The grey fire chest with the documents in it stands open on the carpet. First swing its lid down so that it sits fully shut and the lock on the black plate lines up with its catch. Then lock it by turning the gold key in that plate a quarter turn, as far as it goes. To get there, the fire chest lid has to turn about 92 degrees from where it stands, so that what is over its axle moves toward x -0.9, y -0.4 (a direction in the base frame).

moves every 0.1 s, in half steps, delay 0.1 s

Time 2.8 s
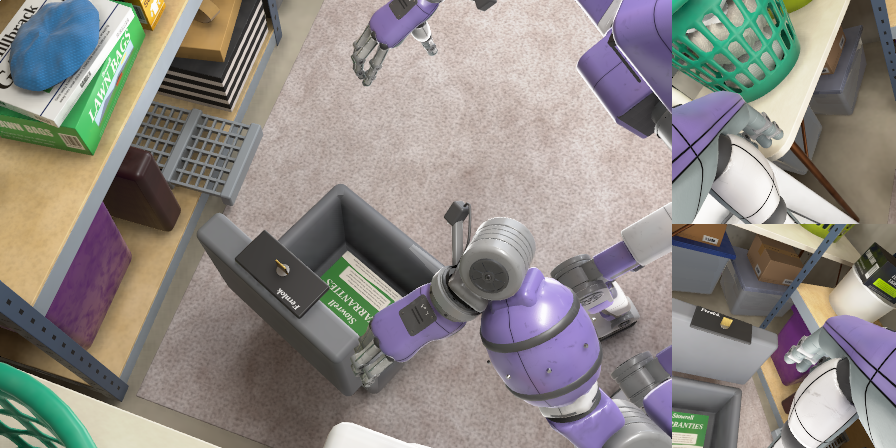C564 R509761445500600500409500458096t515488623i521606624m504606625r487607622e583754488 L505746326500600500591500542096t515512623i521394624m504394625r487393622e569742291

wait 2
Ri501500500r500489501
Ri502500500m501500500r500458494 L500500500
Rm502500500r502436467
Rm502500500r503448447
Ri501500500r502476456
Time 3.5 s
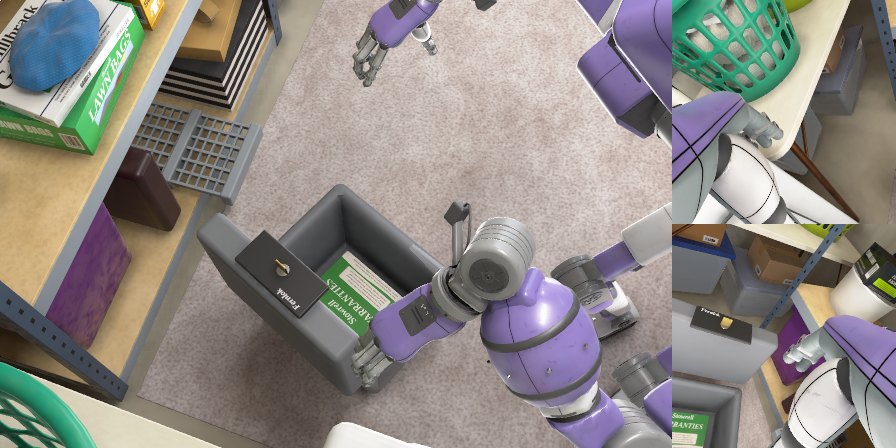C564 R509761445500600500409500458096t515488623i523605624m505606625r488551604e583754488 L505746326500600500591500542096t515512623i521394624m504394625r487393622e569742291

Rr501496478
Rr500499493
Ri500498501r500501495
R497500497t500506501i500491501m500494500r500501496 L502504511505500504500e503504497
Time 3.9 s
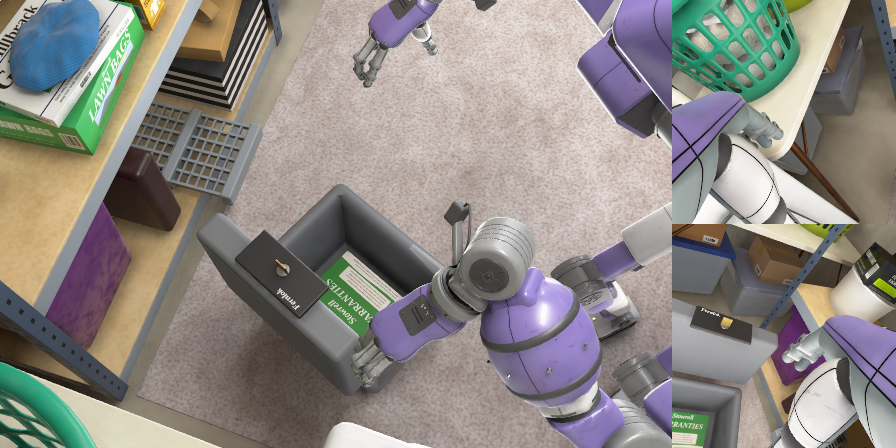C564 R509761445500600500409500458096t515488623i524605624m506606625r490539569e583754488 L505746326500600500591500542096t515512623i521394624m504394625r487393622e569742291

R491500488t500511501i500486501m500488500 L509512529512500508500e508510490
R484500480t500511501i500488500m500488500 L515522548521502514500e514518484
R478500471t500513500i500490499m500488500 L520528564528504518500e517524481
R475500468t500513500i500489500m500488500 L523532574531502519500e519528481
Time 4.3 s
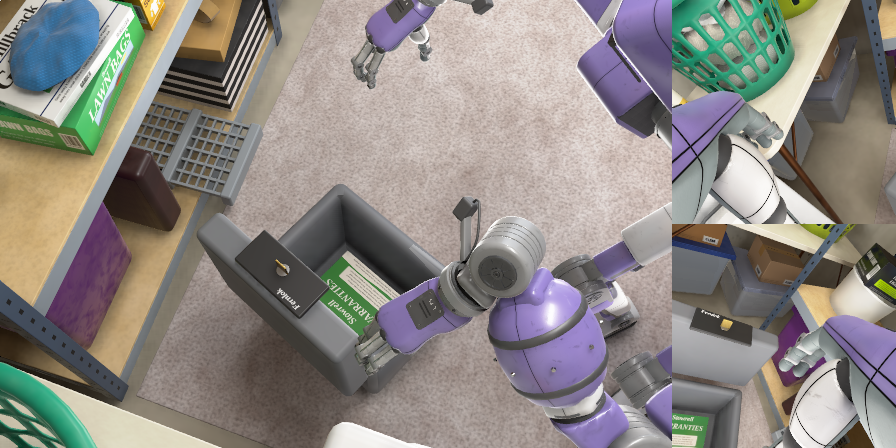C564 R506761442500600500409500458079t515499624i523591625m506595625r490540566e579751488 L507749333492599511591503541096t515512623i521394624m504394625r487393622e571745288

R473500467t500513500i500488500m500488500 L522534576533502520500e518542491
R475500470t500513500i500487500m500488500 L523534574533502520500
R475500468t500511500i500489500m500488500 L522536576533504520500
R475498470t500510500i500495500m500490500 L522534576533504522500
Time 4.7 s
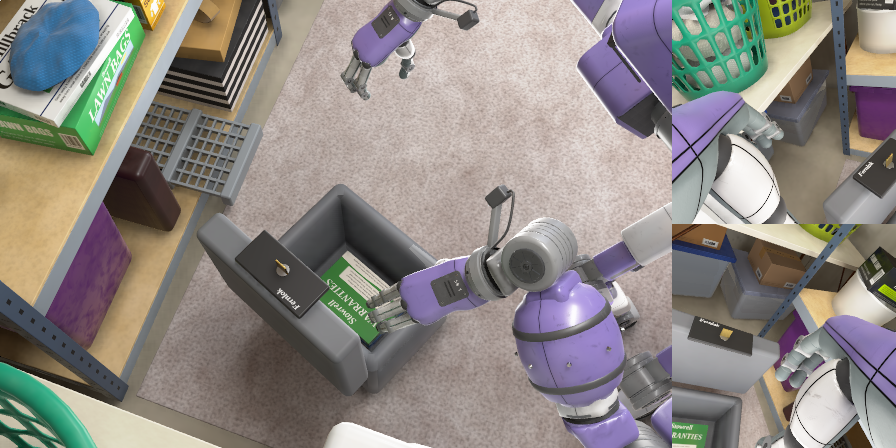C564 R501761436500600500409500458052t515513624i524578625m506582625r490540566e575747488 L511755348480593531591506541096t515512623i521394624m504394625r487393622e574753287

R475500470t500502500i500497500m500495500 L522534576533502522500
R476500471t500502500m500497500 L522532571529502519500
R480500474i500498500 L517528561526502516500
R484500480t501509498i500495499m500495498r500500498 L513522549521502514500
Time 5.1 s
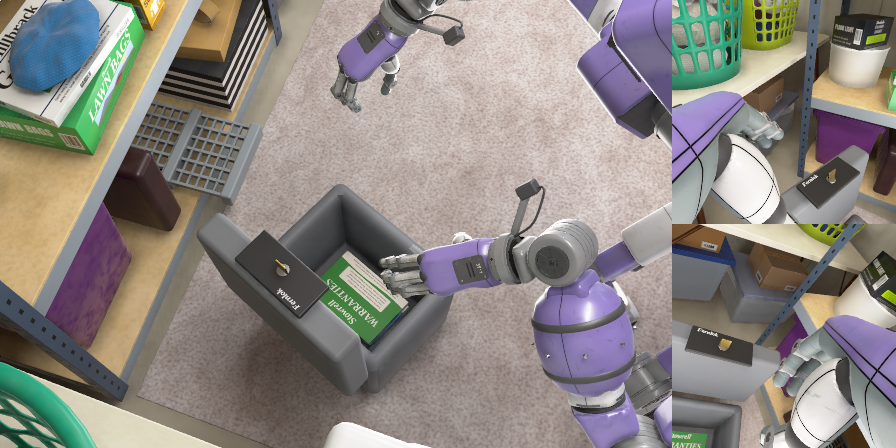C564 R496761429500600500409500459037t515520624i524572625m506572625r490540566e567739487 L516762366467578553591511541096t515512623i521394624m504394625r488393622e581771293

R489500483t500502500i500499500m500499500r501500500 L512518538516502510500e521532512
R493500491i500501500m500501500r500500501 L507512524511502506500e513516505
Rr500500501 L503506510
hold
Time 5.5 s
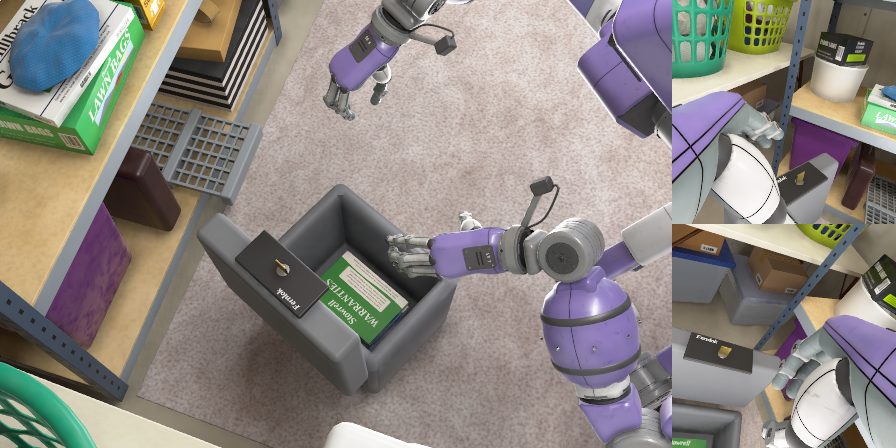C564 R493761426500600500409500458033t515523624i524570625m506571625r490540566e566736487 L517765373463570561590513541096t515512623i521394624m504394625r487393622e584775295

hold
R487500483503496503500 L511512504502496507500
R473500463504490508500 L526524509505490515500
R460500444507486511500 L539536516509486522500
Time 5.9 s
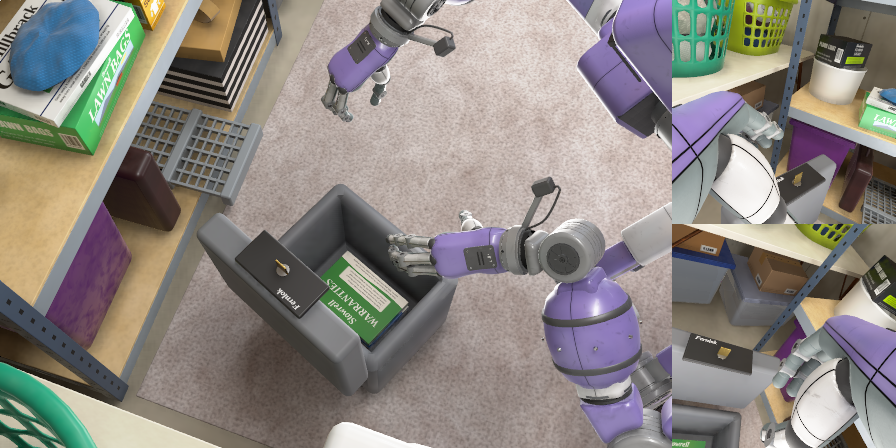C564 R492761425499600501409500458034t515522624i524571625m506572625r490540566e564735487 L518766374461569561590514542096t515512623i521394624m504394625r487393622e585776295

R453500435508484513500 L548542521512484527500
R454500437508484513500 L546542520512484525500e569558520
R460500446506486513500 L541536516510486520500e560544517
R468500459505488510500 L531528513507490517500e548532515
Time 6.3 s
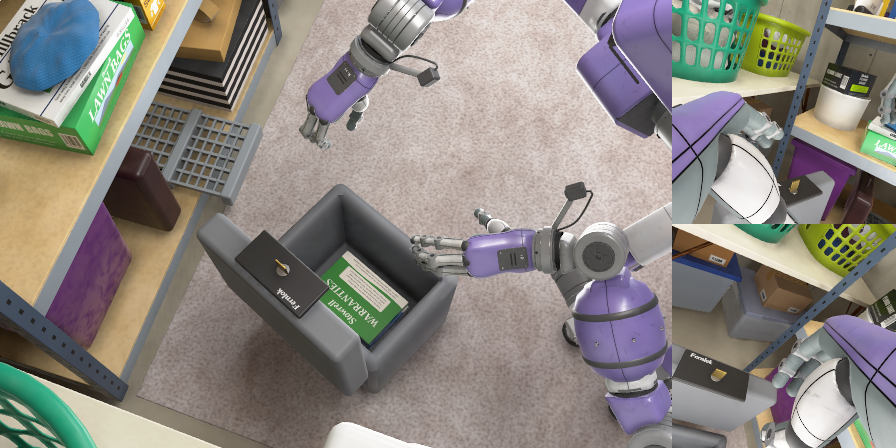C564 R482761411490599506416495447034t515522624i524571625m506572625r490540566e552719480 L527774378442555560580526554096t515512623i521394624m504394625r487393622e600791300

R477500469502490507500 L522522510506492513500e536524513
R487500483 L513512507504496508500
R496500494
hold
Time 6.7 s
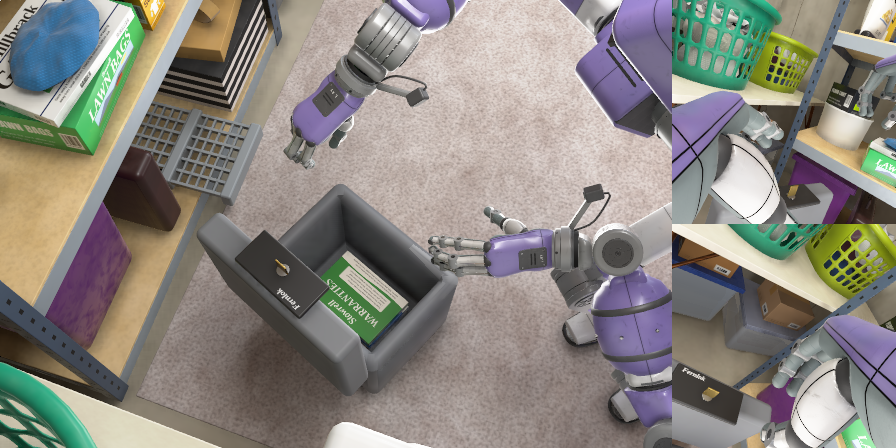C564 R478761406485599507419492442034t515522624i524571625m506572625r490540566e549716477 L531778379435548559575530558096t515512623i521394624m504394625r487393622e605794301

hold
R500504500 L498504499
R500512500e498508499 L498512499e499512502
R500524500e498520499 L500522500e499526502
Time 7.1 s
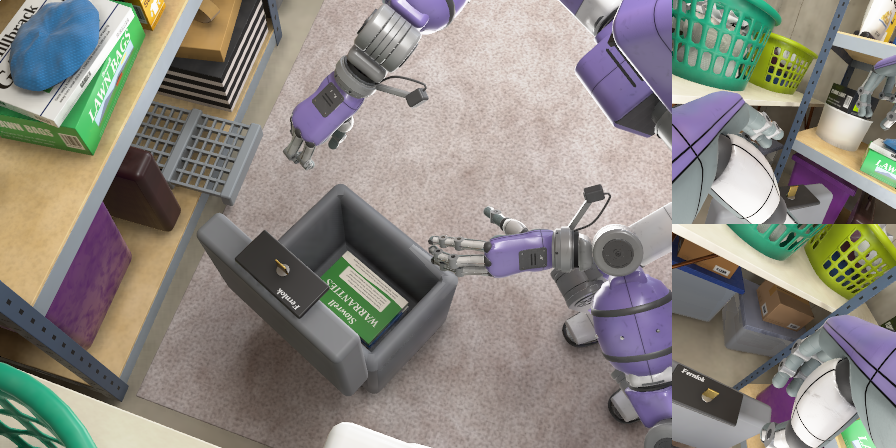C564 R478762406485599507419492442034t515522624i524571625m506572625r490540566e549716477 L531779379435548559575530558096t515512623i521394624m504394625r487393622e606795301

R498534499502500501500e496532499 L500534500e497540503
R498542499e496540499 L500542500e497548503
R500554500e496548501 L500552500e499554502
R500554500e497554501 L500554500501500498500e499554502
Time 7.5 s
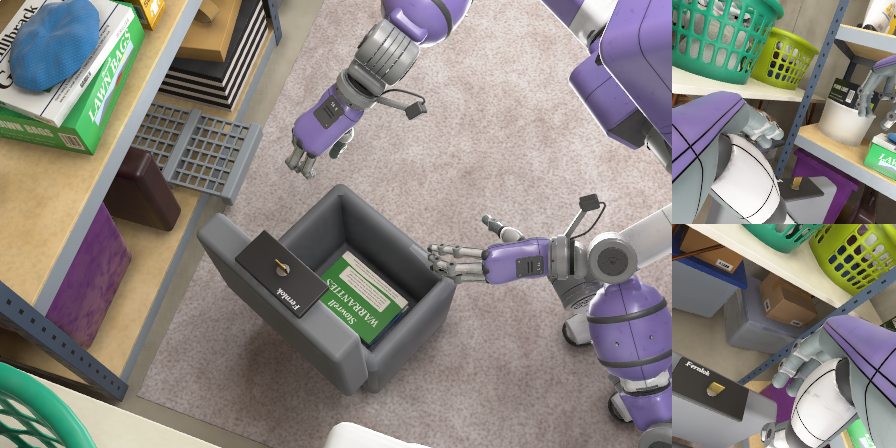C564 R477772406485599508419492442034t515522624i524571625m506572625r490540566e549724477 L531788379435548559575530558096t515512623i521394624m504394625r487393622e605804302

R498552499e496554501 L498552499e499554502
R498544499501500498500e496554501 L498544499e495552502
R500542500e496556501 L500542500e493552502
R500542500e497556503 L500542500e492552504
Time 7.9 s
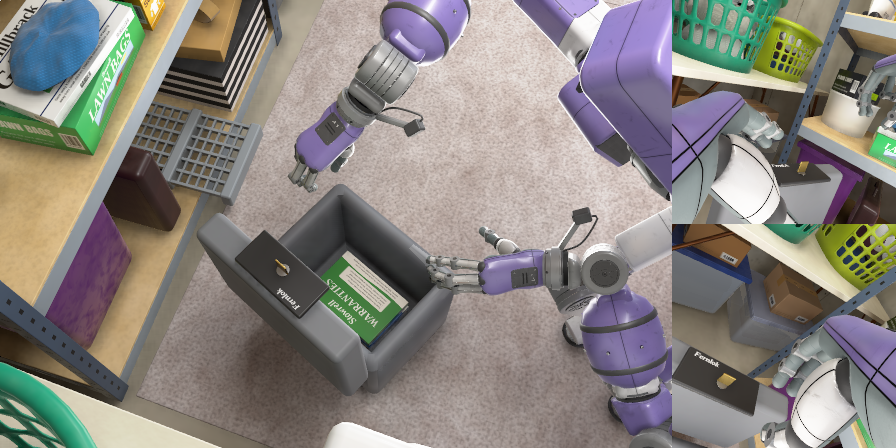C564 R477781406486599508419493442034t515522624i524571625m506572625r490540566e548733477 L531797379436548559576529558096t515512623i521394624m504394625r487393622e605813302

R500542500e497558503 L500542500e492554504
R500542500e497558503 L500540500e492554504
R500542500e497560503 L500542500e492552504
R500540500e497560501 L500540500e492552504
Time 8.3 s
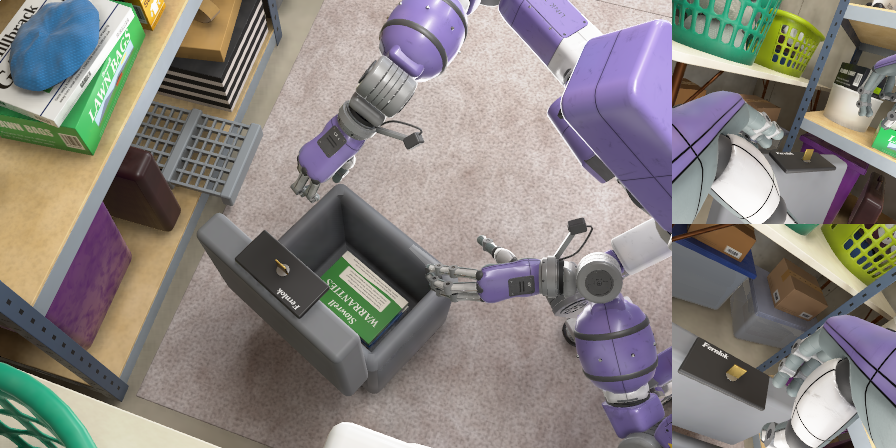C564 R477790406486599508419493442034t515522624i524571625m506572625r490540566e547745478 L531806379436548559576529558096t515512623i521394624m504394625r487393622e604824302

R500540500e497562501 L498540499e492552504
R500540500e497562501 L500540500e492550504
R500540500e497562501 L500542500e493550502
R500538500e497558501 L499540502e495548502
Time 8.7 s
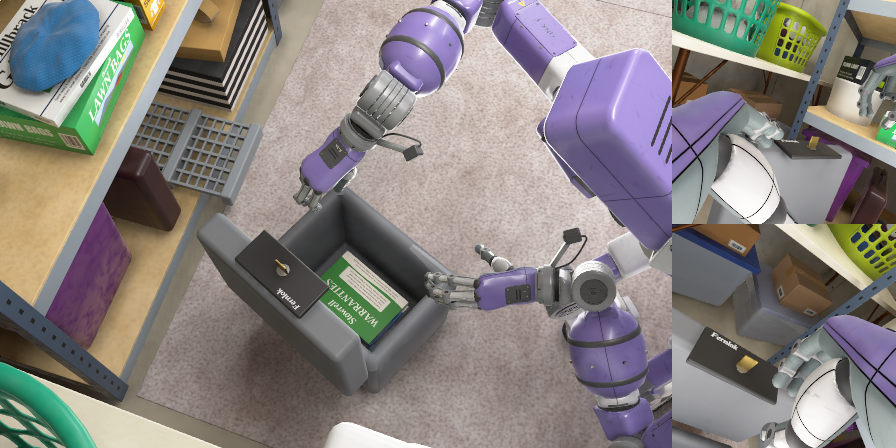C564 R477799406486599508419493442034t515522624i524571625m506572625r490540566e546761478 L531815379435548559576530558096t515512623i521394624m504394625r487393622e602837303

R502540501500500500500e497558501 L500540500499500502500e497546503
R500536500e499556502 L502538501e495544502
R500540500499500502500e497560501 L502540501e496544501
R502540501e498558499 L500538500e496542501
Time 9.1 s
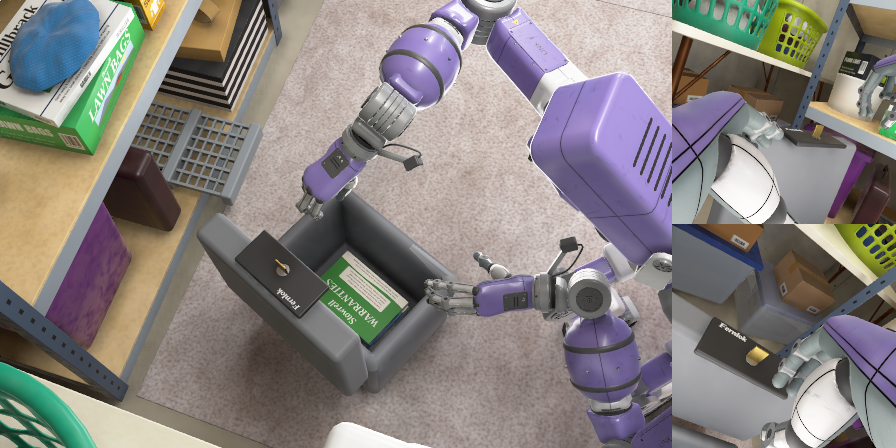C564 R477808406485599508419493442034t515522624i524571625m506572625r490540566e545774478 L531824379435548559575530558096t515512623i521394624m504394625r487393622e601847303

R502532501e498552499 L500532500e496536501
R502524501e498538499 L502524501e497526501
R500512500e498520499 L502514501e500514500
hold
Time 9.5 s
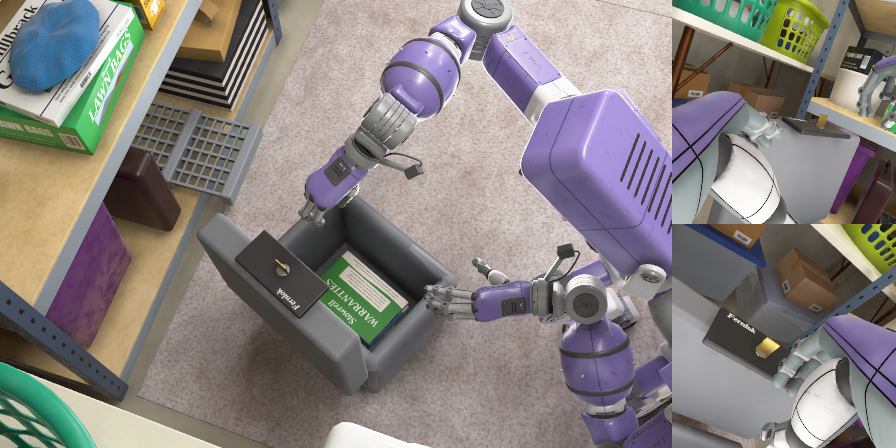C564 R478813406485599508419492442034t515522624i524571625m506572625r490540566e545781478 L531829379435548559575530558096t515512623i521394624m504394625r487393622e600852304

hold
hold
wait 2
R496498501
R487494502503500503500
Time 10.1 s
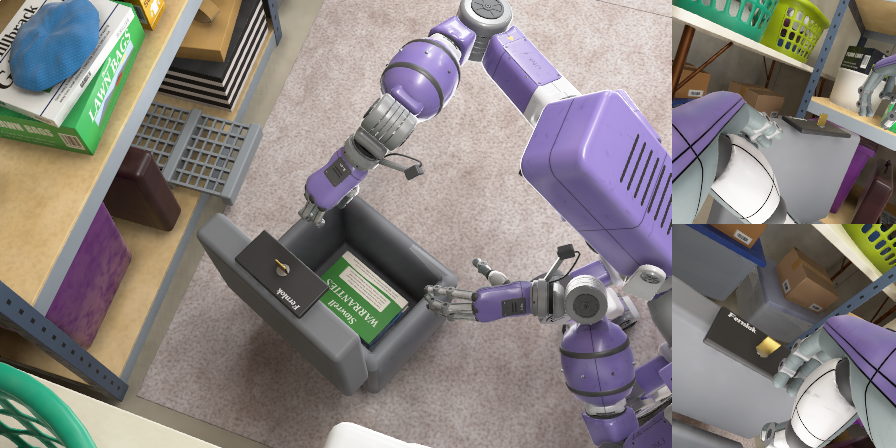C564 R477812406485599508419492442034t515522624i524571625m506572625r490540566e545781478 L531829379435548559575530558096t515512623i521394624m504394625r487393622e600853304

R476490502506500506500
R467486497509498510500
R460482486511494512500e476452483
R457480472510490514500e468460476
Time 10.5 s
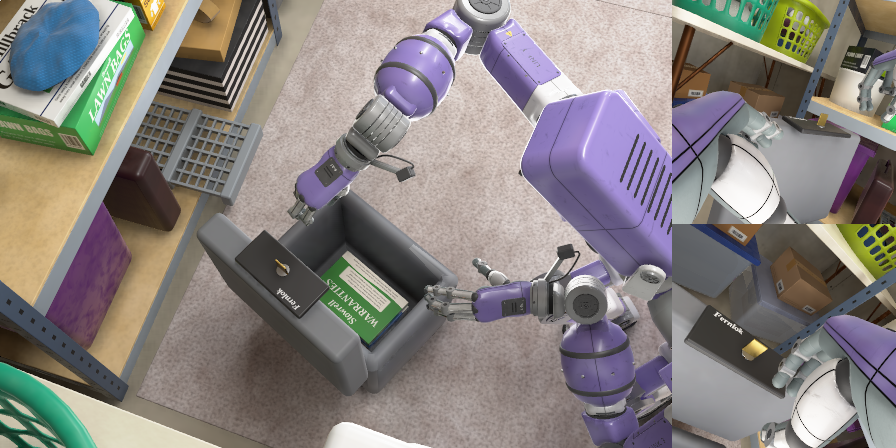C564 R470809405478597514420490440034t515522624i524571625m506572625r490540566e542772476 L531829379435548559575530558096t515512623i521394624m504394625r487393622e600853304

R456486455509486512500e459462466
R459488441506484513500e455462459
R466494429505482510500e454470456
R473500425501482509500e455482454
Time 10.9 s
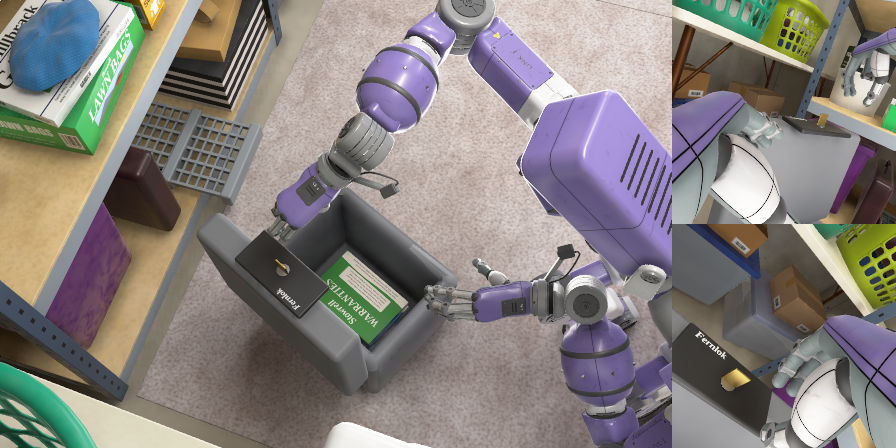C564 R462807396470594516427488432034t515522624i524571625m506572625r490540566e535766470 L531829379435548559575530558096t515512623i521394624m504394625r487393622e601853304

R482504430500482506500e464490464
R488506445499486504500e472498471
R494504468497492501500
R498504487497496501500
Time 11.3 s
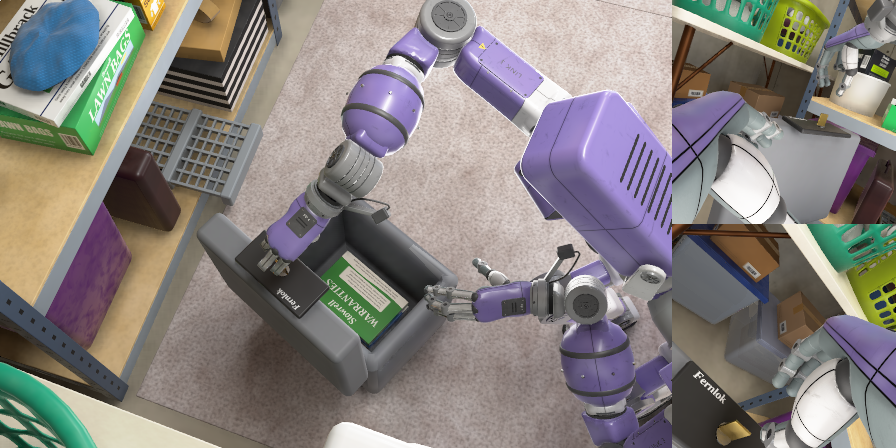C564 R459808382465593512436486424034t515522624i524571625m506572625r490540566e526763461 L531829379435548559575530558096t515512623i521394624m504394625r487393622e600853304

R499500497
R500500500
hold
R499502502t500503500i500498500m500498500
R497522508t500505500i500496500m500496500
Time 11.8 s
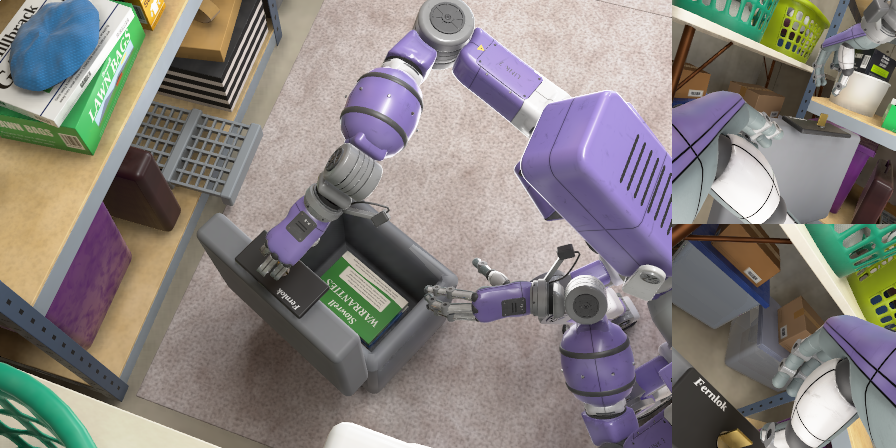C564 R459808382465593511437485424033t515523624i524571625m506571625r490540566e526763461 L531829379435548559575530558096t515512623i521394624m504394625r487393622e600853304

R493546514t500505500i500496500m500496500
R491558518t500505500i500496500m500495500
R490556516t500504500i500496500m500496500
R492546512t500504500i500496500m500496500
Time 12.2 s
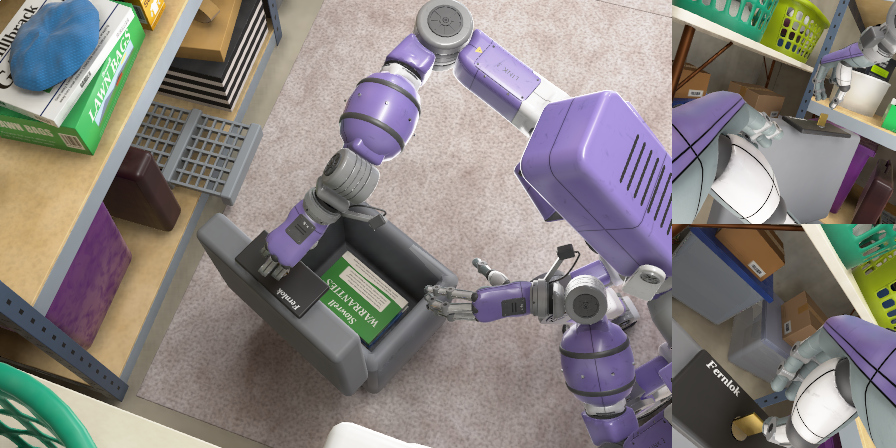C564 R457818385465593511437485424022t515529624i524566625m506566625r490540566e526767462 L531829379435548559575530558096t515512623i521394624m504394625r487393622e600853304

R493538508t500504500i500496500m500495500
R494528506t500504500i500495500
R496520505t500504500i500495500m500495500
R497512503t500504500i500495500m500495500
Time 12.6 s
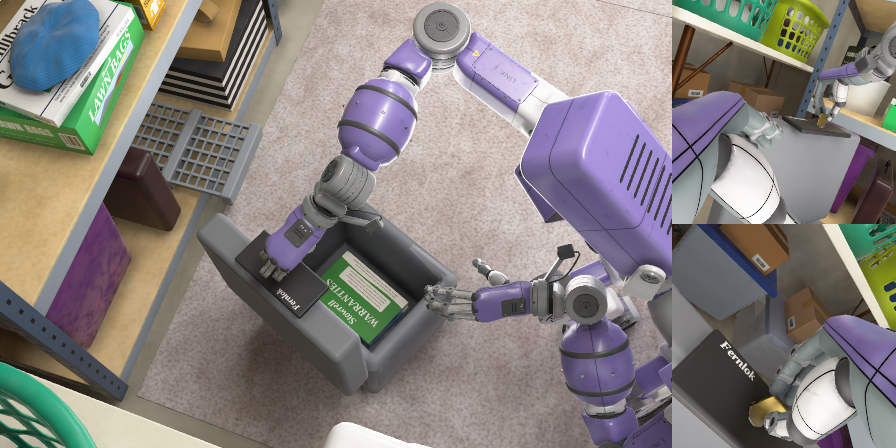C564 R456824386465593511436485424012t515534624i524560625m506561625r490540566e526769462 L531829379435548559575530558096t515512623i521394624m504394625r487393622e600853304

R499508502t500504500i500495500m500495500
Rt499504500i500495500m500495500
Rt499505500i500495500m500495500
Rt500505500i500499500m501500500
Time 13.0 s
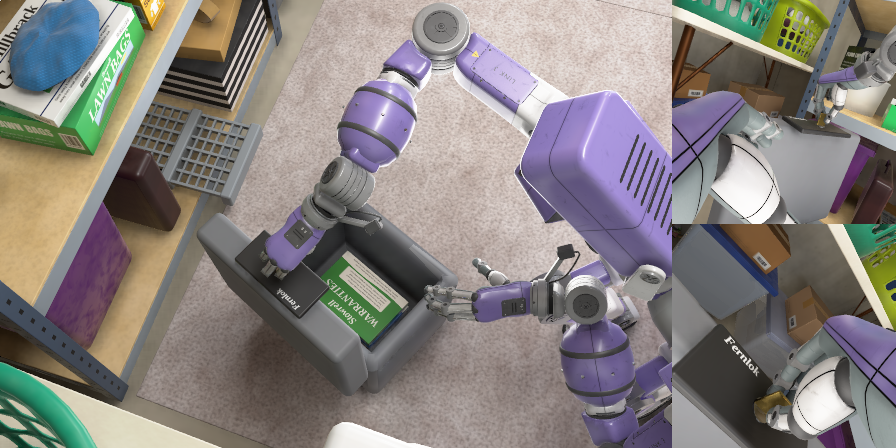C564 R455825386465593511437485424002t515538625i524556626m506556626r490540566e526769462 L531829379435548559575530558096t515512623i521394624m504394625r487393622e600853304

R500500500t500505500
Rt501511495i498492497m500493496r500500499
Rt503524488i497485494m498485493r500500497
Rt505534480i495479490m498480489
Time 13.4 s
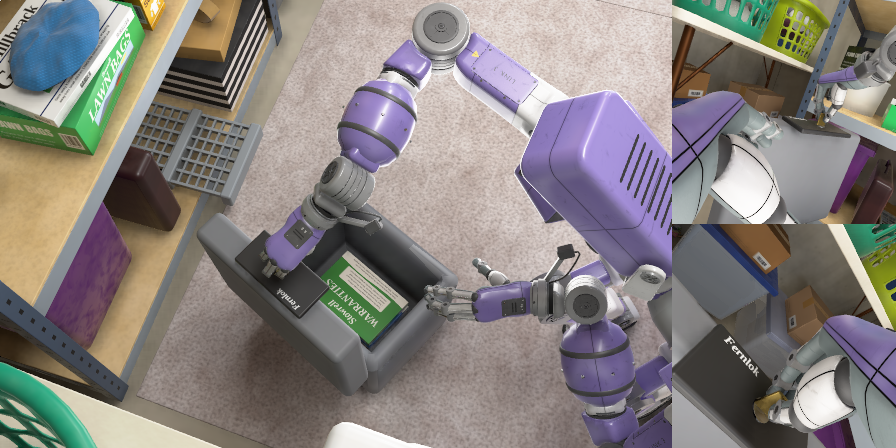C564 R455825386465593511436485424000t515541624i524555626m507555625r490540565e526769462 L531829379435548559575530558096t515512623i521394624m504394625r487393622e600853304

Rt505533481i495481491m499482490r500500497
R501498503r500500497
R511498510497500503500
R524498523494500506500r500500497
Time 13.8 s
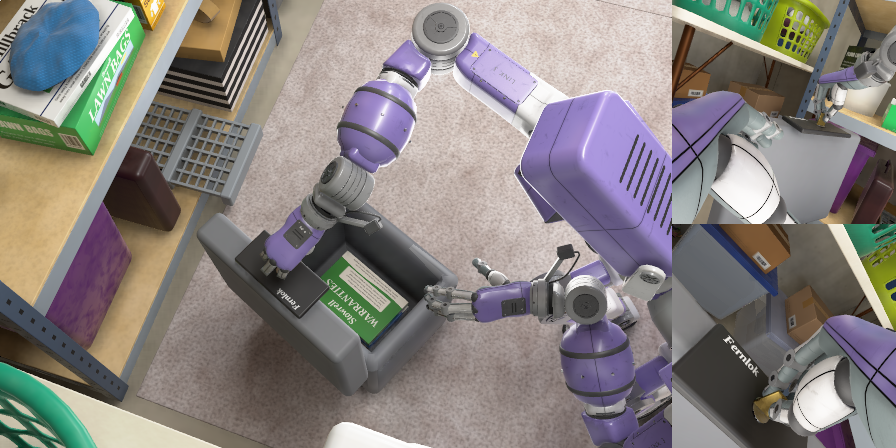C564 R456825387464593511437484424000t516542623i528553625m505554625r490540561e527770463 L531829379435548559575530558096t515512623i521394624m504394625r487393622e600853304

R539500539488500511500
R552504552484500516500t504532482i491481491r500501497
R565510567478500520500
R576516580476500521500
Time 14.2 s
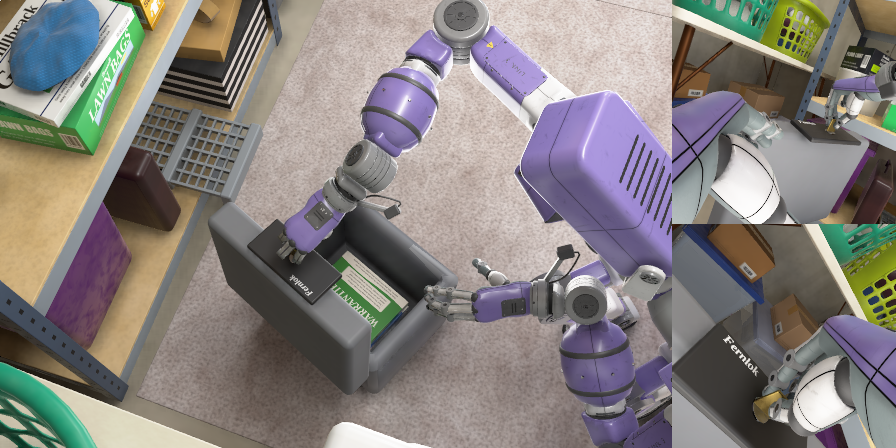C564 R463826394456590503438472426000t516542623i527554626m505554625r490541558e536776472 L531829379435548559575530558096t515512623i521394624m504394625r487393622e600853304

R580524585476500521500i493480490r500501498e662584565
R577532582476502521500e664572541
R574540579478502520500e664564522
R573546576479502518500
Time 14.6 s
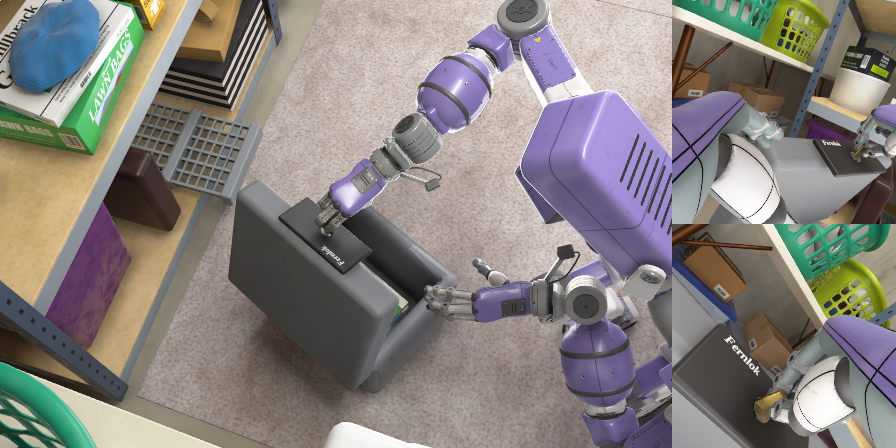C564 R480832412441579486445447435000t515542623i522554626m505554625r490542556e576796486 L531829379435548559575530558096t515512623i521394624m504394625r487393622e601852303

R570552573479504518500
R566558572480504516500
R563566567480504514500
R562572566481504512500
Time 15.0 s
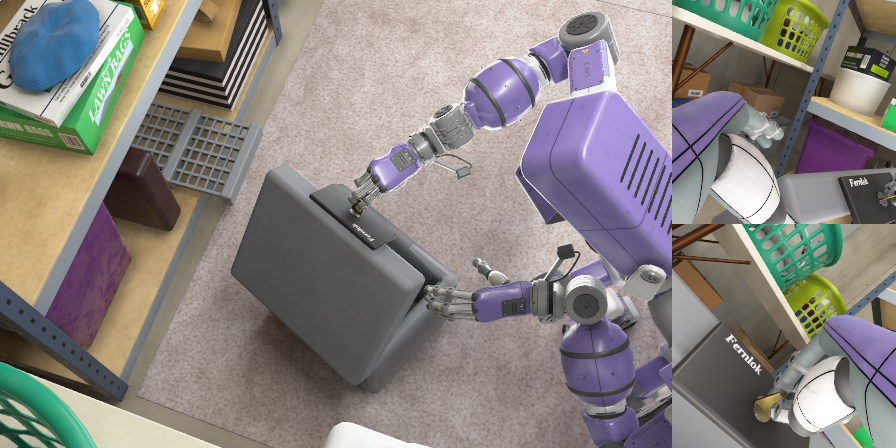C564 R494843426431568476451432445000t515542623i522554625m505554625r490542556e602805481 L531829379435548559575530558096t515512623i521394624m504394625r487393622e601853303

R557578560481506510500
R552582556481506510500
R548586551484504509500
R545590548485504507500
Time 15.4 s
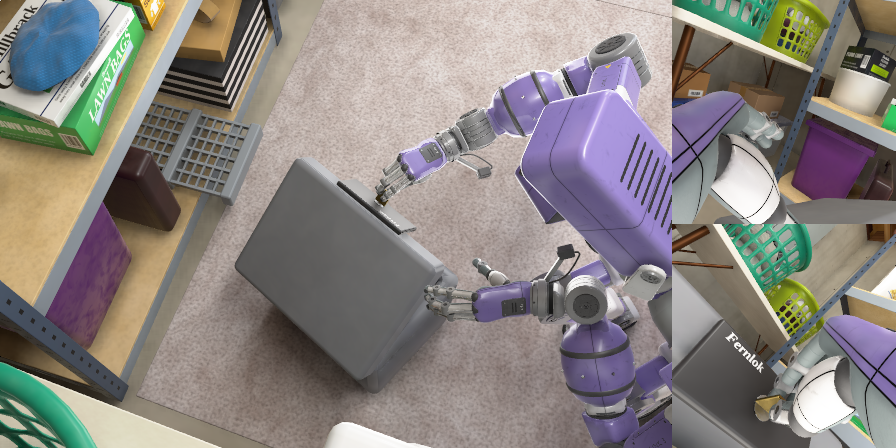C564 R505859438425559471456422456000t514541624i522552625m505552624r490542556e613813474 L531829379435548559575530558096t515512623i521394624m504394625r487393622e601853303

R539592541483506505500t504534481i498482491m500485491r500501500
R534594537483506505500
R529596531486504504500
R524596528487504502500i499484492m499487493
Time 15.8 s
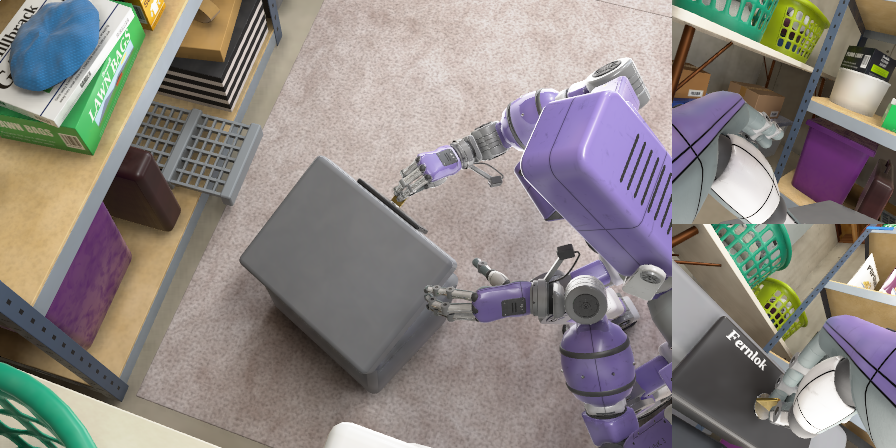C564 R512879446422552467458416467000t514539624i520551624m506552624r490543556e611824468 L531829379435548559575530558096t515512623i521394624m504394625r487393622e601853304

R520590522488504498500
R514576515491504497500
R509562512492502497500i497486493
R506546506495502496500
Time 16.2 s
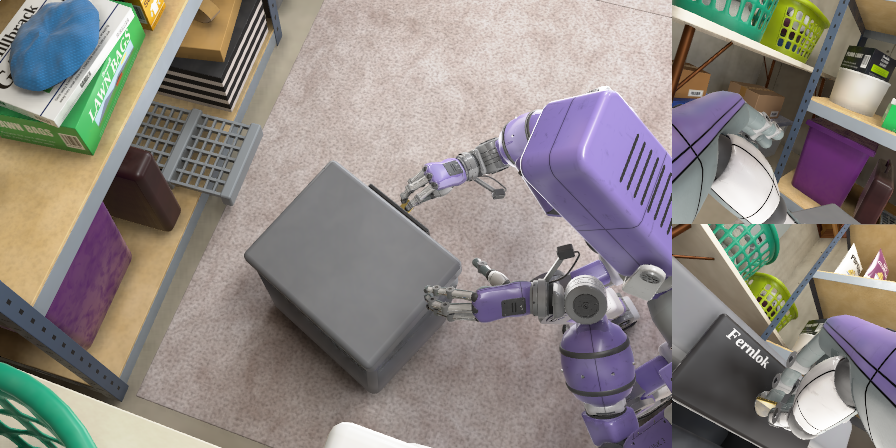C564 R515895449421549465457413475000t514538624i523551624m503552624r490543556e604833462 L531829379435548559575530558096t515512623i521394624m504394625r487393622e601853304

R504536506498502495500
R502528505
R502522505499500496500
R502514505
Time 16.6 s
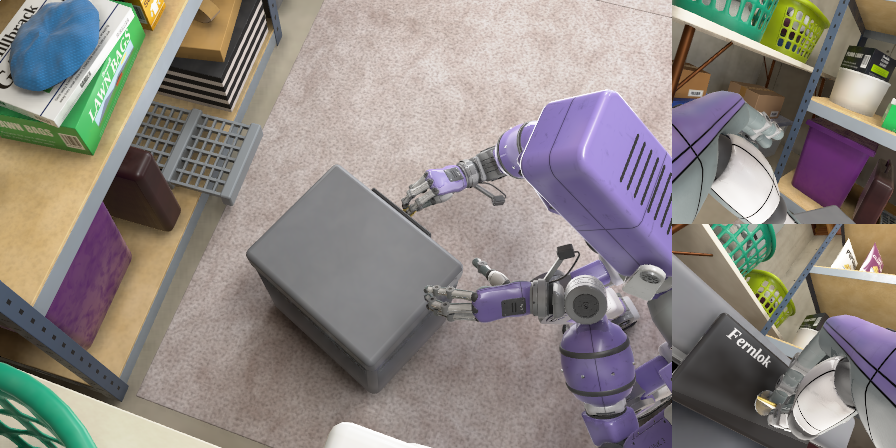C564 R516902450421549464457413477000t514537625i520551624m503552624r490543556e598839458 L531829379435548559575530558096t515512623i521394624m504394625r487393622e601853304

R501510503499502496500t504539480
R501508503
R501508503
R501506504500500494500
